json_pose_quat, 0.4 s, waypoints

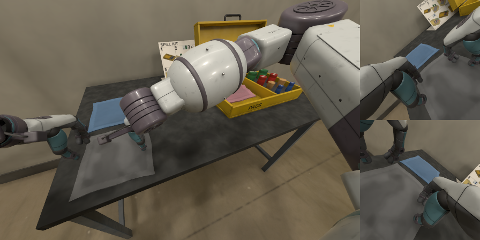R 602 0 37, 0 0 -100, 99 16 0, 38, tips 21 29 153, 30 88 155, 6 87 155. L 610 189 90, 2 0 -100, -97 25 -2, 39, tips 21 -28 153, 30 -88 155, 6 -88 154. Base. Head -22 42. Camera 256 -32 433, 69 -28 -67, -37 -93 0
{"right": {"position": [0.602, 0.000, 0.037], "rotation": [0.001, 0.647, 0.763, -0.001], "gripper": 0.038, "thumb": [0.021, 0.029, 0.153], "index": [0.030, 0.088, 0.155], "middle": [0.006, 0.087, 0.155]}, "left": {"position": [0.610, 0.189, 0.090], "rotation": [0.009, -0.610, 0.792, -0.009], "gripper": 0.039, "thumb": [0.021, -0.028, 0.153], "index": [0.030, -0.088, 0.155], "middle": [0.006, -0.088, 0.154]}, "base": [0.000, 0.000, 0.000], "head": [-0.384, 0.734]}

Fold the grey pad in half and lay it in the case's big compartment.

{"right": {"position": [0.602, 0.000, 0.023], "rotation": [0.001, 0.647, 0.763, 0.000]}, "left": {"position": [0.609, 0.190, 0.090], "index": [0.030, -0.088, 0.154]}, "head": [-0.382, 0.734]}
